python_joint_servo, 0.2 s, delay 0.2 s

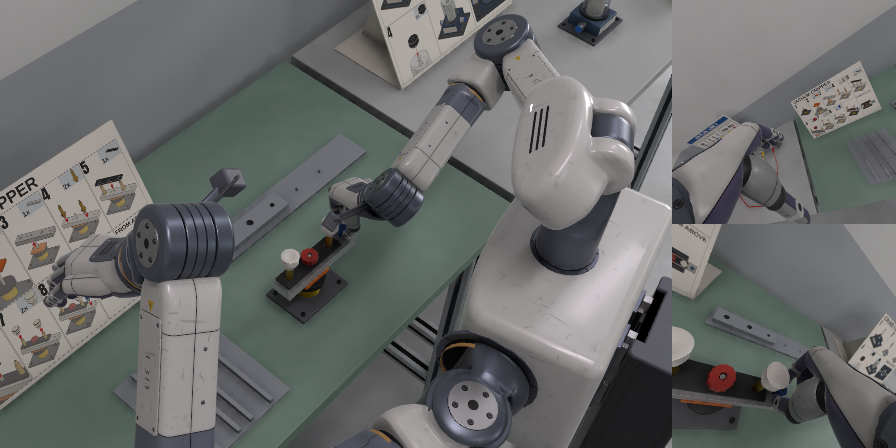R joints 75 51 -109 130 28 -93 120, 438 -223 96, 3 -3 -100, 85 -52 4, 3, tips 17 34 124, 16 60 125, 7 45 63, -10 43 55, -22 42 50. L joints 101 65 -43 110 87 -115 40, 432 342 548, 0 0 -100, -100 0 0, 96, tips 15 12 123, 21 -106 124, 4 -106 125, -13 -107 122, -28 -104 102. Torso joints 809. Base. Camera -26 794 1435, 27 -58 -76, -87 -49 6
right.servo_j([1.312, 0.892, -1.898, 2.270, 0.487, -1.630, 2.086])
right.gripper.move(0.003)
right.move_thumb(0.017, 0.034, 0.124)
right.move_index(0.016, 0.060, 0.125)
right.move_middle(0.007, 0.045, 0.063)
right.move_ring(-0.010, 0.043, 0.055)
right.move_little(-0.022, 0.042, 0.050)
left.servo_j([1.766, 1.136, -0.759, 1.919, 1.524, -2.006, 0.697])
left.gripper.move(0.096)
left.move_thumb(0.015, 0.012, 0.123)
left.move_index(0.021, -0.106, 0.124)
left.move_middle(0.004, -0.106, 0.125)
left.move_ring(-0.013, -0.107, 0.122)
left.move_little(-0.028, -0.104, 0.102)
torso.move(0.809)
base.move(0.000, 0.000, 0.000)

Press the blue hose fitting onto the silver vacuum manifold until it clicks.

right.servo_j([1.315, 0.892, -1.895, 2.273, 0.490, -1.633, 2.085])
right.gripper.move(0.014)
right.move_thumb(0.016, 0.021, 0.124)
right.move_index(0.015, 0.072, 0.125)
right.move_middle(0.007, 0.045, 0.064)
right.move_ring(-0.010, 0.043, 0.057)
right.move_little(-0.022, 0.041, 0.052)
left.servo_j([1.765, 1.136, -0.759, 1.920, 1.524, -2.004, 0.697])
